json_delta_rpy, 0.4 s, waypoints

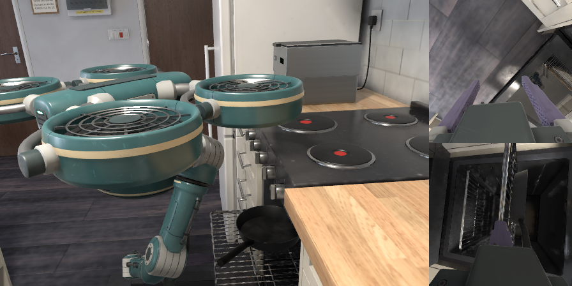R 126 -99 562, 89 -38 -24, 19 -18 96, 0. L 396 297 588, 0 0 -100, 0 -100 0, 80. Camera -470 -696 1242, 69 64 -34, 67 -74 -4

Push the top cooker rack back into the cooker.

{"right": {"position": {"x": 118.2, "y": -118.0, "z": -0.5}, "rotation": {"roll": -0.1, "pitch": -0.2, "yaw": 0.0}}, "left": {"position": {"x": 1.2, "y": -1.1, "z": 0.2}}}
